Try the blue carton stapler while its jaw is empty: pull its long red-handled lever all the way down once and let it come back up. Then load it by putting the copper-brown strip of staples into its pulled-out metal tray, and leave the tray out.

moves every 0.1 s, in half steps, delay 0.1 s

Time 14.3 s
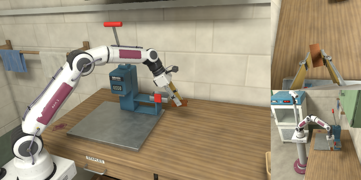C523 R544639520551586493470510405034

R458478633510514504500
R442488618507514507500
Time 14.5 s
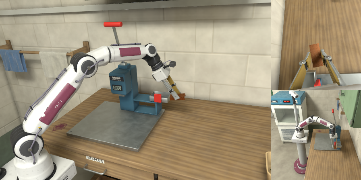C523 R543636532551586494466513407034

R430498596502512511500
R427504575500508514500
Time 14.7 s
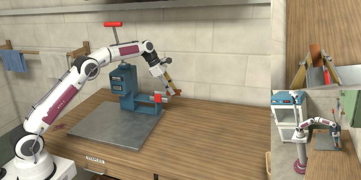C523 R539635543549587494462515409034

R431510551497506516500
R441510537498504514500
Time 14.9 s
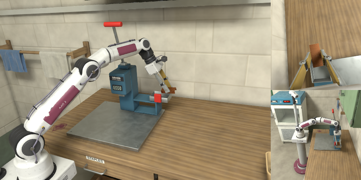C523 R533635550546588493459514410034

R460508520
R478504509499502506500
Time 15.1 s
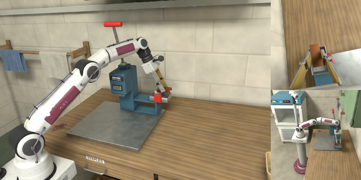C523 R528636553542590491457511410034

hold
hold
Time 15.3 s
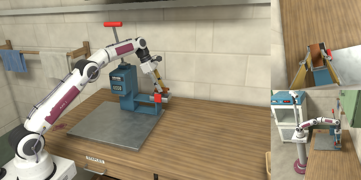C523 R525636554540591491456510411034

hold
hold
